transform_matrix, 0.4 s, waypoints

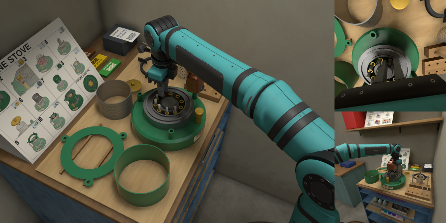R 519 -433 133, 0 0 -100, -25 -97 0, 17. Camera 366 248 827, 13 -64 -75, -98 -20 0
matrix: 0.967 -0.254 0.004 0.519 -0.254 -0.967 -0.002 -0.433 0.004 0.001 -1.000 0.133; gripper: 0.017

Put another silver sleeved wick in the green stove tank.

matrix: 0.967 -0.254 0.003 0.497 -0.254 -0.967 0.000 -0.464 0.003 0.000 -1.000 0.182
